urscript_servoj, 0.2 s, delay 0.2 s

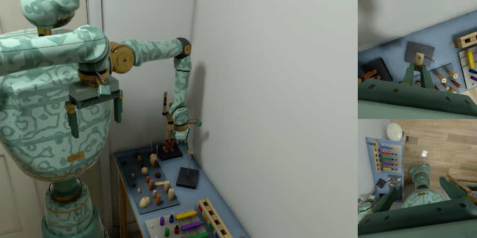R joints 123 17 -93 101 -94 109 -132, 348 -18 645, 0 1 -100, 0 -100 -1, 110. L joints 8 92 -87 103 -3 -22 -39, 121 560 173, 20 14 -97, 61 -79 1, 17. Torso joints 515. Base. Camera 965 -336 1080, -61 60 -51, 67 74 7
servoj([2.1529, 0.2894, -1.6258, 1.7623, -1.6421, 1.9109, -2.2985]) # right
rq_move(0) # right
servoj([0.1411, 1.6115, -1.5252, 1.7948, -0.0465, -0.3790, -0.6857]) # left
rq_move(216) # left
set_torso([0.515])
set_base([0.000, 0.000, 0.0000])

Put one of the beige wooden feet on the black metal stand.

servoj([0.1081, 1.3693, -1.5124, 1.5110, -0.1574, -0.3353, -0.6099]) # left
rq_move(255) # left
set_base([0.000, 0.000, -0.0004])
